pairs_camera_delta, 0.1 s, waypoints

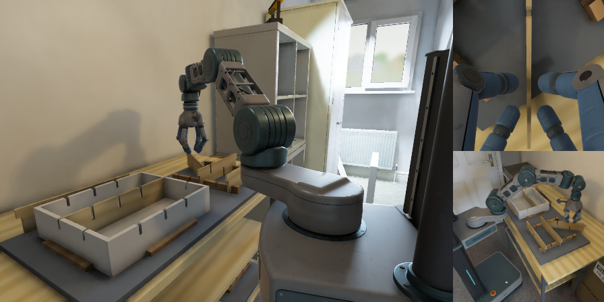R -141 -9 1062, 1 98 22, -91 -8 40, 36, tips 0 -28 157, 28 0 157, 0 28 158, -28 0 158. Base. Camera 1189, -1 -97 -23

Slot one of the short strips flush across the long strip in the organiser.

position x=-1 y=+1 z=+1 rotation rx=+0.3 ry=-0.9 rz=-0.1 grip=-6 thumb thumb_x=+0 thumb_y=+4 thumb_z=+1 index index_x=-4 index_y=+0 index_z=+1 middle middle_x=+0 middle_y=-5 middle_z=+0 ring ring_x=+6 ring_y=+0 ring_z=+0 | base forward=+1 left=+0 turn_left=-0.1
